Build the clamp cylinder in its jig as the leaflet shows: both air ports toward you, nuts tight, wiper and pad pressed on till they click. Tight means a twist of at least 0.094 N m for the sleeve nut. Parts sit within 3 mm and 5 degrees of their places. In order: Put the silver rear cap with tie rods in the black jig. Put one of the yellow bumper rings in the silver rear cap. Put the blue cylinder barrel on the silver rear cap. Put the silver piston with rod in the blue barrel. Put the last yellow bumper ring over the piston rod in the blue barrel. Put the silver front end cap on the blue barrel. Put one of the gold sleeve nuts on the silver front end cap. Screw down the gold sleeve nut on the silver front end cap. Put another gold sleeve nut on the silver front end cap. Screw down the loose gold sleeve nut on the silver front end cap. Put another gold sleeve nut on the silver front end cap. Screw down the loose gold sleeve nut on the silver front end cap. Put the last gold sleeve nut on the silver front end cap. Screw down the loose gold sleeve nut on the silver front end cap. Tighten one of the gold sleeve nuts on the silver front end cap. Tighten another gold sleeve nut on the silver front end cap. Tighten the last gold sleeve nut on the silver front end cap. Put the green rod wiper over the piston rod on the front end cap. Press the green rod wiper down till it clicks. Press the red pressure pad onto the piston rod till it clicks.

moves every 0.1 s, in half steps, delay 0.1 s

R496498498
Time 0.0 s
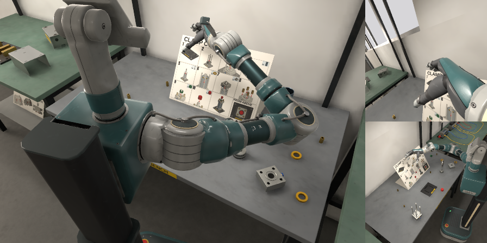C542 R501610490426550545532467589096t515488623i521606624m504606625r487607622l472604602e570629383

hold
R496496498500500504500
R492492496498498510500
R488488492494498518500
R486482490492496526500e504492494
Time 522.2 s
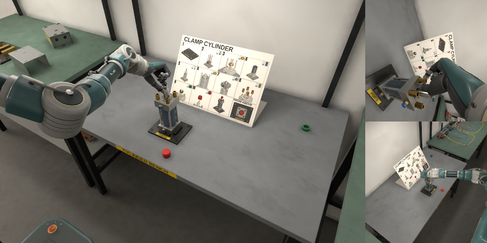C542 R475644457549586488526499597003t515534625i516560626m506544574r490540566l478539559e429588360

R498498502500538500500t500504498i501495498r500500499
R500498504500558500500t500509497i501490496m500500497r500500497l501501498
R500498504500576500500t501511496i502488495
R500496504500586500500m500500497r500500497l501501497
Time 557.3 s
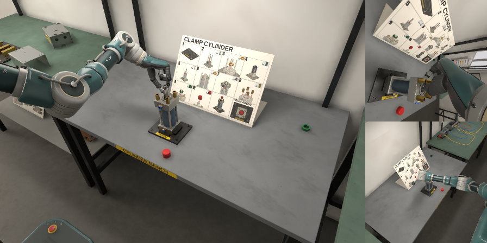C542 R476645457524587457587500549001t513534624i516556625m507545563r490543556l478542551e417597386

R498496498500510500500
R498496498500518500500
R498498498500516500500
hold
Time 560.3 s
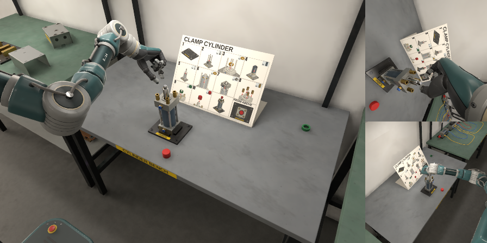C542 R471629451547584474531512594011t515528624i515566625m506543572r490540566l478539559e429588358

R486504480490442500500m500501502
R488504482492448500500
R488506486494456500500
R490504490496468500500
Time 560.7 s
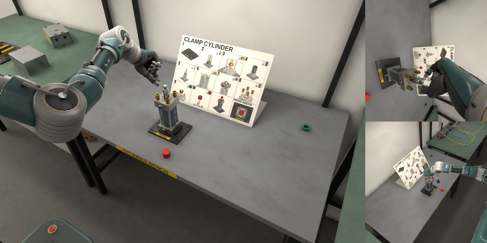C542 R470630448555583488493518598011t515529624i515566625m506543574r490540566l478539559e431582350

R492504492498480500500
hold
R496500498500496500500
hold
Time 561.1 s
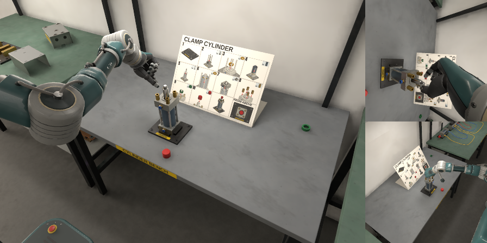C542 R469630447556583494481520596011t515529624i515566625m506543574r490540566l478539559e432581348

hold
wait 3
R496498502
hold
hold
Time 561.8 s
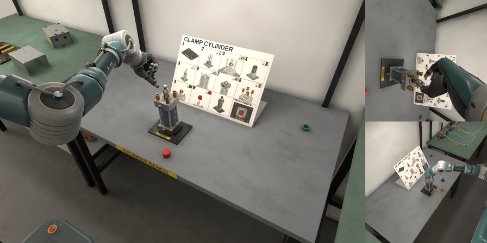C542 R469631447556583494480520596011t515529624i515566625m506543574r490540566l478539559e432581348

hold
R496504498t500499500
R496512498t500503499i500496499r500500499
R496524500t500500501i500499500r499500500
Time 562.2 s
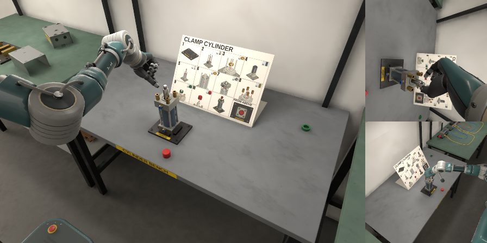C542 R469632447556583494480520596010t515529624i515565625m506543574r490540566l478539559e431581348

R496534502t500503500i500497500r500500499
R494540502t501507498i501493498m500500497r500500498l501500498
R494540500t500499500i500501500m500500501r500500501l501500500
R496534500500502498500m500500501r500500501l500500501
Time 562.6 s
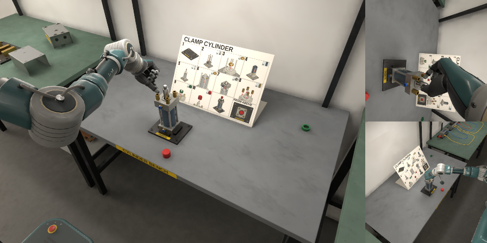C542 R468639448556583494480520596003t516533623i516560624m506543573r490540565l479539558e430584349

R498528498
R496520500500500500500
R496512500
hold
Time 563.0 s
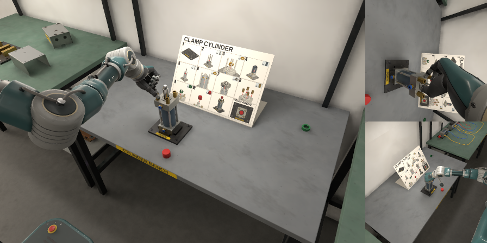C542 R468644448556583494481520596010t515529624i516564625m506544574r490540566l478539560e429586350

hold
hold
R498500498500486500500t500501500i499499500
R496500498500470500500t500505499i500497499l501500499
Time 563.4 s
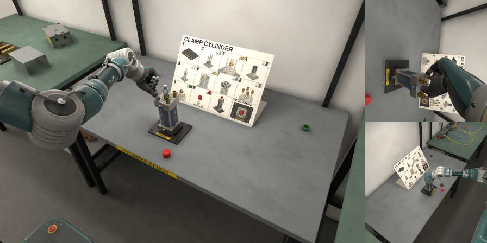C542 R468645448556583495478520595010t515529624i515564625m506544574r490540566l478539560e429586349

R496500494500452500500t500501500i500499500l501500500e516464486
R496500492500438500500
R500498490500430500500
R498498494500426500500
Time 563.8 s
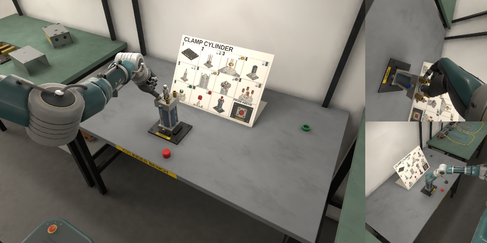C542 R468645447555582514448521583008t515530624i515563625m506544574r490540566l479539560e432581347

R498498494500426500500
R500498494500420500500
R502498494500414500500
R500496498502430502500
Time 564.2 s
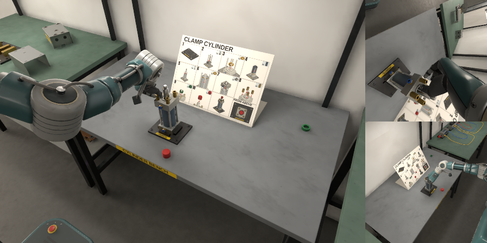C542 R468645447538582543410522539008t515530624i515563625m506544574r490540566l479539560e432581352

R496498500500462502500
hold
hold
hold
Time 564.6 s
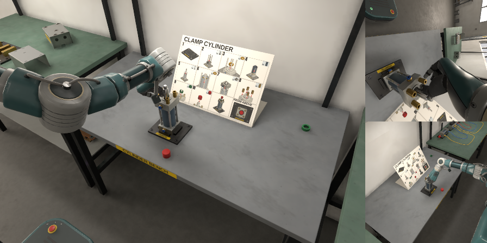C542 R468645447530582549405521523008t515530624i515563625m506544574r490540566l479539560e432581357

Rt500503500i500498500
Rt500504500i500496500
Rt500504500i500496500
Rt500499500i500496500
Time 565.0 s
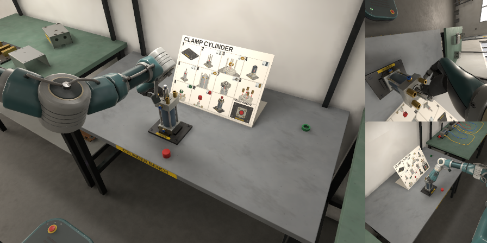C542 R468645447530582548405521523005t515532625i516560625m506544574r490540566l479539560e432581357

Ri500496500
Ri500495500
hold
Rt501515496i502488495m500500499r500500499l500500499
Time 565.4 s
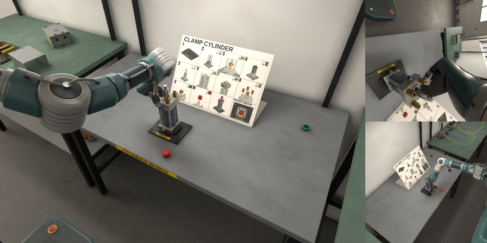C542 R468645447530582548405521523005t515530625i516557626m506544574r490540566l479539560e432581357

Rt503528490i505476488m500500497r500500497l500500497
Rt504535484i506469482
Rm500500497r500500497l501500497
Rt504534484i507469482m500500497r500500497
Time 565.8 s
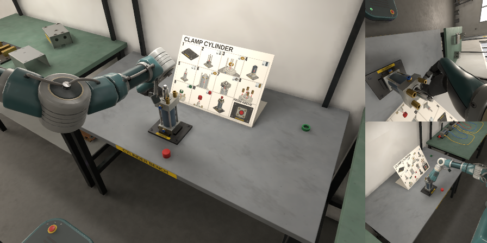C542 R468645447530582548405521523001t515533624i516555625m506544571r490540563l479539557e432581357

R496498498500506498500i506469482m500500497r500500497l500500498
R494498500500530498500m500500497r500500497l500500498
R492498502500550500500
R494498500502540500500m500500497r500501497l500501498
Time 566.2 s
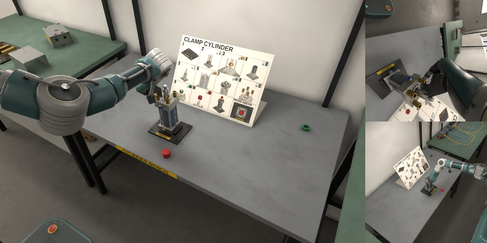C542 R468645448536582544409521535001t515533624i516555625m506544568r490540560l479540554e432581355

hold
Ri506470483m500500497l500501498
Rr500501499
hold
Rt507535483m500501498r499501499l500501499
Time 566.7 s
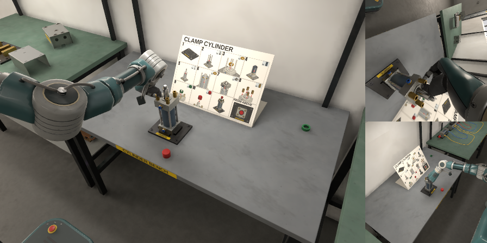C542 R468645448540582540413520546001t513533624i517555625m506544564r490541557l478541552e432581351

hold
hold
Rt508535484r500502499
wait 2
R498498500500506498500
R498498500500510498500
hold
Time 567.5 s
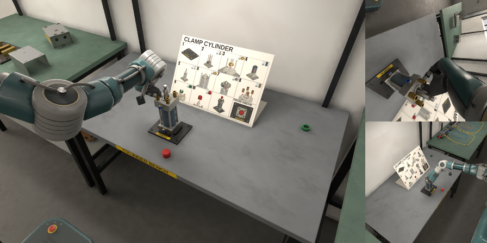C542 R468645448541582539415520548002t513533624i517555625m507545562r490543556l478542551e432581350

R498498498498504498500
Rt509535483i506471484
R498498498500502498500
hold
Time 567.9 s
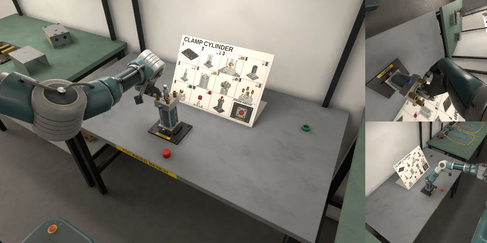C542 R468645448542582538415520549002t514533624i516555625m507545562r490543556l478542551e432581350

hold
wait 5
R498496498500494498500t505519494i503485494
R500496496500486498500t500499500i500499500
R500492496500486498500i500501500
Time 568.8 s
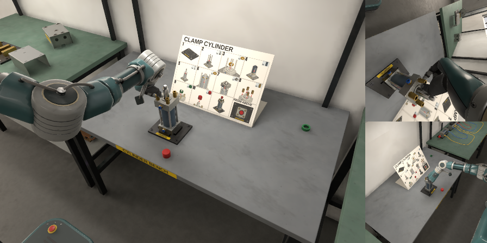C542 R468645448540582540413520546003t514532624i517556625m507545562r490543556l478542551e432581351

R500486498t499498500i499501500e506490504
R498478500498518498500t500498500i500500499
R496472502498542500500t500497500i499500499
R494468504500558500500t501496500i499504499m500499504r500498504l500499503
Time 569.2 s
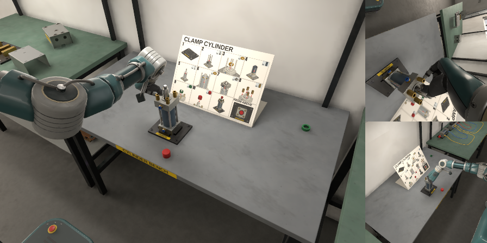C542 R468641447545582535418521554008t514529624i516560625m507545562r490543556l478542551e433578349

R494466504502564500500t501498500i499506499
R492466506502566500500i499505500m500499508r500498507l501498506
R492464508500566500500m500500505r500500504l500499503
R492462508500564500500t501501500i500500501m500500503r500500504l500500503
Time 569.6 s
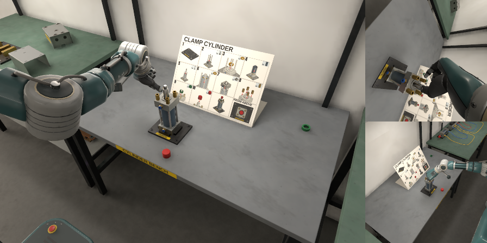C542 R468635447555582513449521584012t514527624i515566625m507543570r490541562l478540556e434574345

R496454506500560500500m500500502l500500502
R498440504502546500500r500500502
R498430502502530500500m500500502
R498436500500514500500m500500502r500499501l501500501
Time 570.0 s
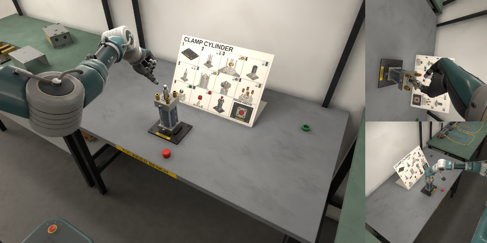C542 R468626448556583496477520595011t515528624i515565626m507543572r490541565l478540558e434574347

R496452498m499500502r500499501
R496474500
Rm500500501l500499501
hold
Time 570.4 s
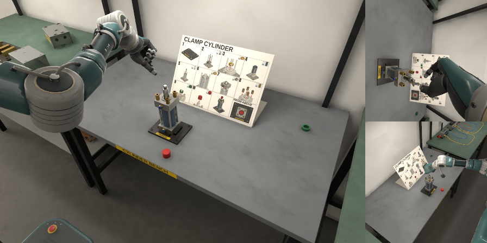C542 R468617448556583494481520596011t515528624i515565626m506543573r490540566l479540559e435572347

hold
hold
B501498500
B503494500
B506489500
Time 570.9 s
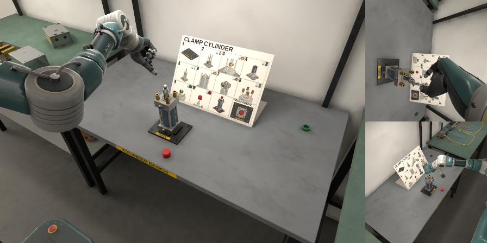C542 R469617448556583494481520596011t515528624i515565626m507543574r490540566l478539560e436572348

B508484500
B510479500
B512475500
B514471500
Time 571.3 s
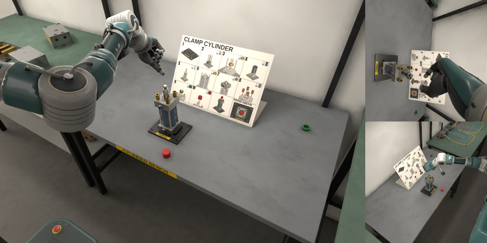C542 R476618447556583494481520596011t515528624i515565626m507543574r490540566l478539560e442572347

B516468500
B517464500
B519461500
B520457500
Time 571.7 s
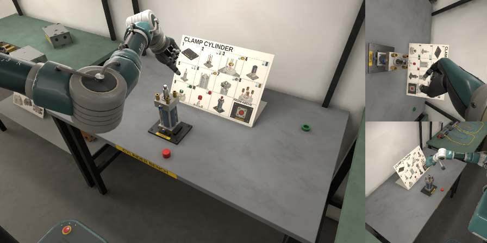C542 R493618445556583494481520596011t515528624i515565626m507543574r490540566l478539560e460572345

B522455500
B523452500
B525451500
B525449500
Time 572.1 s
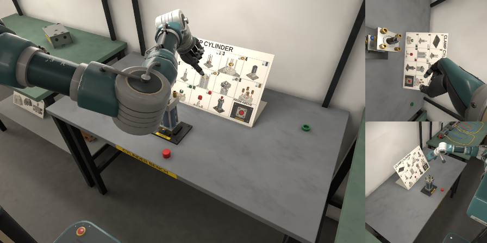C542 R514618443556583494481520596011t515528624i515565626m507543574r490540566l478539560e481572343

B526448500
B526446500
B526446500
B526446500
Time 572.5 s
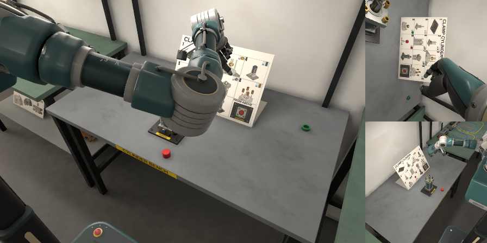C542 R535618441556583494480520596011t515528624i515565626m507543574r490540566l478539560e499572341

B526447500
B526448500
B525449500
B524450501
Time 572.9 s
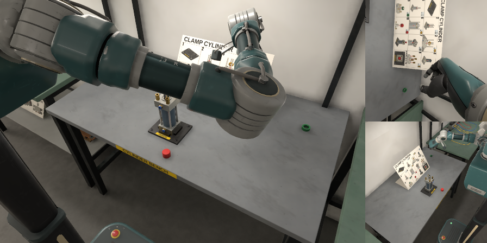C542 R558618438556583494481520596011t515528624i515565626m507543574r490540566l478539560e523572339

B523452501
B522455500
B521458499
B519461500
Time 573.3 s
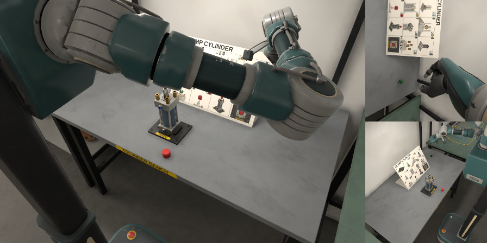C542 R579618436556583494480520596011t515528624i515565626m507543574r490540566l478539560e544572336

B517464500
B515468500
B514472500
B512476501
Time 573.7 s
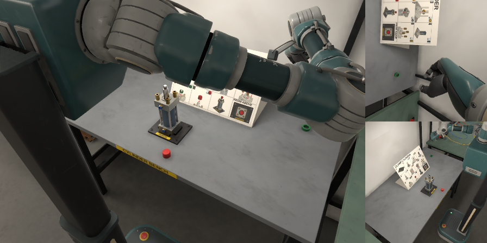C542 R596618434556583494480520596011t515528624i515565626m507543574r490540566l478539560e564572334

B510480500
R496498500 B507484500
B505489500
B503494500
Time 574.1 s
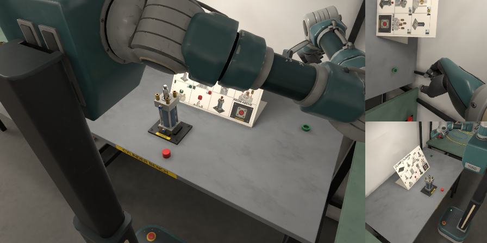C542 R604618434556583494480520596011t515528624i515565626m507543574r490540566l478539560e571572333

hold
hold
hold
hold
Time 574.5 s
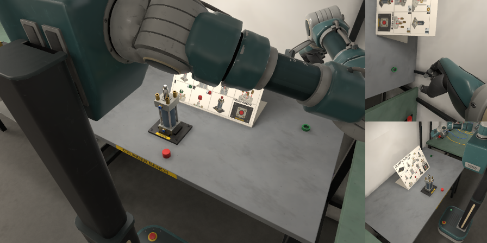C542 R604617434556583494480520596011t515528624i515565626m507543574r490540566l478539560e572572333

hold
R486496500500500502500
R470492504500502506500
R444490507500502510500
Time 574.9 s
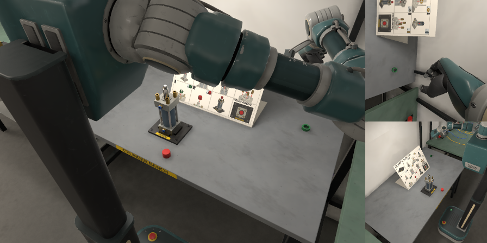C542 R603617434555583494480520596011t515528624i515565626m507543574r490540566l478539560e572572333

R424490513502502516500
R402494514502504520500
R390498516502506524500
R382502518500504526500
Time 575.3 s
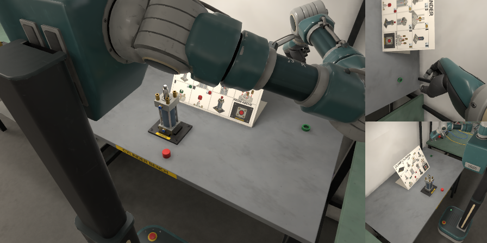C542 R587616436545589493480517597011t515528624i515565626m507543574r490540566l478539560e571573335

R380504518500504528500
R380506518500504528500
R380506518502504526500
R378508518502504526500
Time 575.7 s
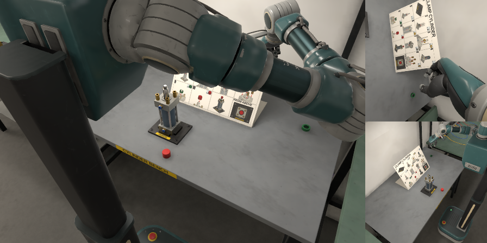C542 R563618440527596492480513597011t515528624i515565626m507543574r490540566l478539560e570578340

R380510516502504526500
R380510518502502528500
R382512518502502526500
R380512518502502526500
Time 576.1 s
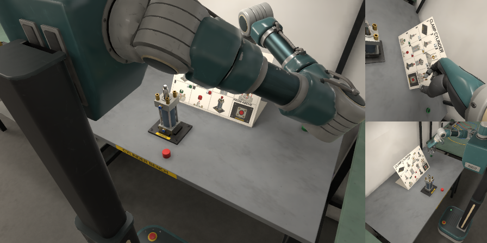C542 R538620443509599493480508598011t515528624i515565626m507543574r490540566l478539560e566586347

R382514516502502526500
R380516516502502528500e469540534
R382520516502502526500e463542533
R384522516502500526500
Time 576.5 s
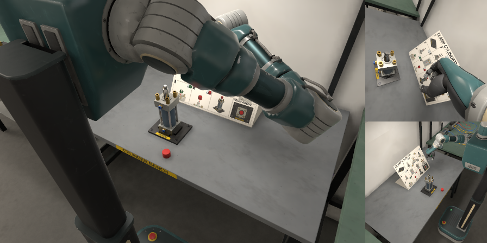C542 R511624447488599494481504598011t515528624i515565626m507543574r490540566l478539560e558597356

R386526516502500526500
R398528514502500522500
R414528511500500518500
R440524507500500514500
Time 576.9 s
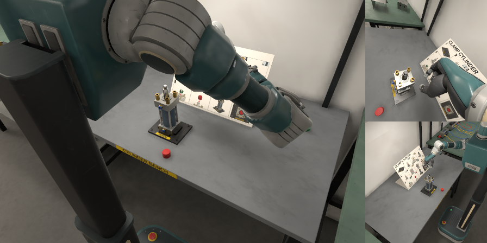C542 R492628450474596494480501598011t515528624i515565626m507543574r490540566l478539560e551604360

R462518505
R482510502502500504500
hold
hold
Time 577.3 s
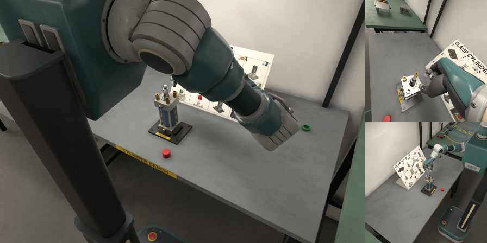C542 R485631451469595494480499598011t515528624i515565626m507543574r490540566l478539560e546608361

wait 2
R496504500
R498512500
R498526502
R498534502
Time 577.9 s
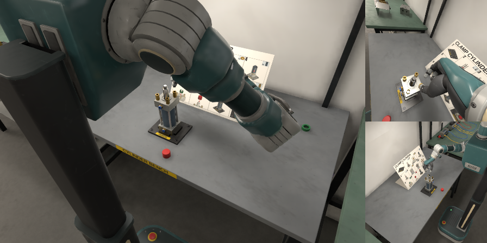C542 R486632451469595494480499598011t515528624i515565626m507543574r490540566l478539560e546608361

R496540500
R498540500
R498536500
R498530500
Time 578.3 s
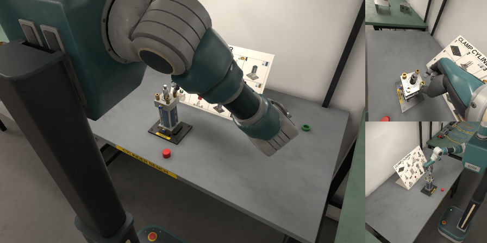C542 R486641451469595494480499598011t515528624i515565626m507543574r490540566l478539560e544610358

R496520500
R496512500
R496506500
hold
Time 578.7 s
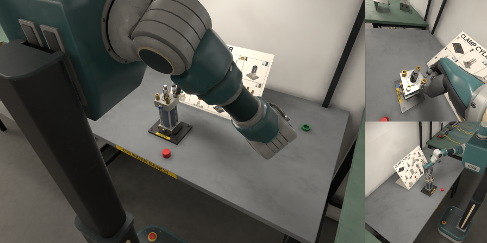C542 R486645451469595494480499598011t515528624i515565626m507543574r490540566l478539560e543611358

hold
hold
R498498502498488500500t500501500i500499500
R496498502498472500500
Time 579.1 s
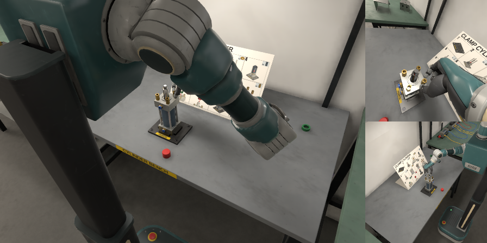C542 R486645451469595494480499598011t515528624i515565626m507543574r490540566l478539560e543611357

R496498504500450500500t500501500
R496500504500434500500
R494498506500420500500
R492498504500412500500
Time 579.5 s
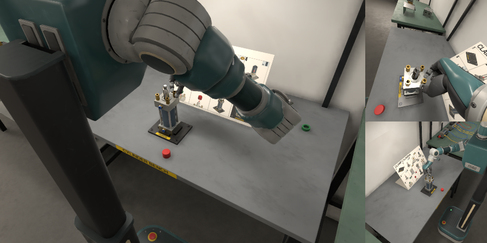C542 R485645452475595481440500580009t515529624i515564626m507543574r490540566l478539560e548604369

R492498502500414500500
R492498502500422502500
R494498500500450502500
hold
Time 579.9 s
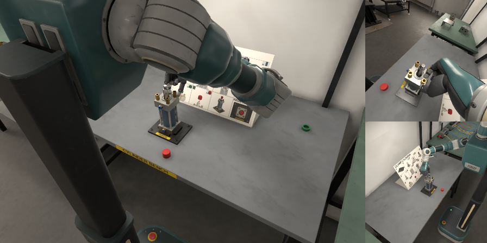C542 R485645452486595471409499542009t515529624i515564626m507543574r490540566l478539560e545600382

hold
hold
hold
hold
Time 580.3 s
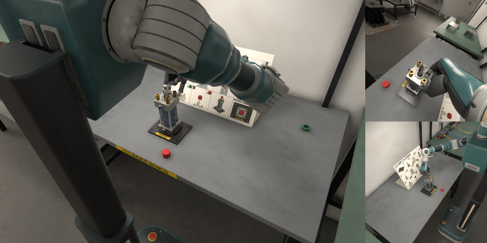C542 R485645452487595471408499539009t515529624i515564626m507543574r490540566l478539560e544600384

hold
R496500500
R496502500
hold
hold
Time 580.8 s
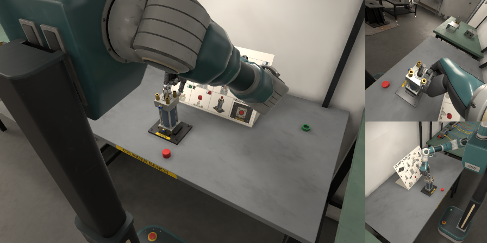C542 R485645452487595471408499539009t515529624i515564626m507543574r490540566l478539560e544600384

hold
Rt500503500i500496500
Rt499505500i500494500
Rt500505500i501494500
Rt500499500i501494500
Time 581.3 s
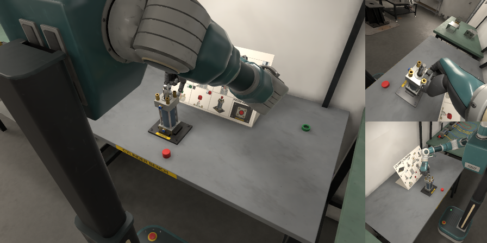C542 R485645452487595471408499539006t515531625i515561626m507543574r490540566l478539560e544600384

Ri501494500
Rt500502499
Rt501517495i502488495m500500499r500500499l500501499
Rt503530489i504477488m500500497r500500497l501500497
